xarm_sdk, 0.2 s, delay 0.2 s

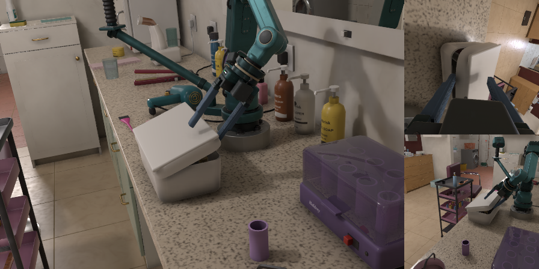R 246 19 138, 32 -54 -78, 56 -56 62, 62. Camera 1022 440 484, -81 -45 -38, -46 89 -9
arm.set_servo_cartesian([245.7, 19.0, 137.5, 141.6, 7.1, 39.4])
arm.set_gripper_position(662)

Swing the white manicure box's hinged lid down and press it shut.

arm.set_servo_cartesian([242.7, 21.4, 101.8, 141.7, 7.9, 38.8])
